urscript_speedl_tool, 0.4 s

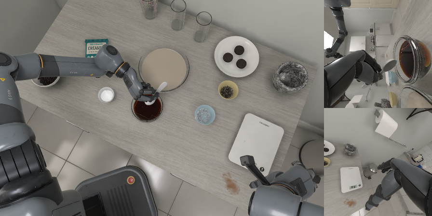R 275 647 -17, 0 100 0, 95 0 32, 96, tips 17 -13 122, 29 106 123, 6 107 125, -18 107 121. L -44 927 286, 82 57 -2, -14 24 96, 0, tips 17 -40 123, 24 -56 124, 6 -54 123, -14 -43 57. Camera 1053, -1 97 24, 100 1 0

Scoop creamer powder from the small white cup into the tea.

speedl(in_tool([0.000, 0.000, 0.000, 0.00, 0.00, 0.00]), a=5) # right
rq_move(0) # right
set_thumb([0.000, 0.000, 0.000]) # right
set_index([0.000, 0.000, 0.000]) # right
set_middle([0.000, 0.000, 0.000]) # right
set_ring([0.000, 0.000, 0.000]) # right
speedl(in_tool([0.000, 0.000, 0.000, 0.00, 0.00, 0.00]), a=5) # left
rq_move(255) # left
set_thumb([0.000, 0.000, 0.000]) # left
set_index([0.000, 0.000, 0.000]) # left
set_middle([0.000, 0.000, 0.000]) # left
set_ring([0.000, 0.000, 0.000]) # left
